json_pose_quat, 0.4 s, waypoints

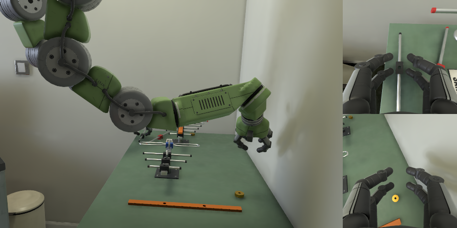R 606 -333 175, 64 30 -71, 42 -91 0, 26, tips 18 -21 147, 18 21 147, -18 21 146, -18 -21 147. L 694 388 40, 49 49 -72, 70 -71 -1, 27, tips 18 22 146, 18 -22 146, -18 -21 146, -18 21 146. Base. Camera -179 -788 444, 66 72 -20, 74 -67 4
{"right": {"position": [0.606, -0.333, 0.175], "rotation": [0.083, -0.902, -0.199, -0.375], "gripper": 0.026, "thumb": [0.018, -0.021, 0.147], "index": [0.018, 0.021, 0.147], "middle": [-0.018, 0.021, 0.146], "ring": [-0.018, -0.021, 0.147]}, "left": {"position": [0.694, 0.388, 0.040], "rotation": [0.145, -0.858, -0.351, -0.345], "gripper": 0.027, "thumb": [0.018, 0.022, 0.146], "index": [0.018, -0.022, 0.146], "middle": [-0.018, -0.021, 0.146], "ring": [-0.018, 0.021, 0.146]}, "base": [0.000, 0.000, 0.000]}

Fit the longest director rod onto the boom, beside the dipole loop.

{"right": {"position": [0.606, -0.333, 0.176], "rotation": [0.084, -0.901, -0.196, -0.377], "ring": [-0.018, -0.021, 0.146]}, "left": {"position": [0.694, 0.388, 0.034], "rotation": [0.139, -0.859, -0.349, -0.349], "gripper": 0.013, "thumb": [0.018, 0.015, 0.146], "index": [0.018, -0.013, 0.146], "middle": [-0.018, -0.013, 0.146], "ring": [-0.018, 0.015, 0.146]}}
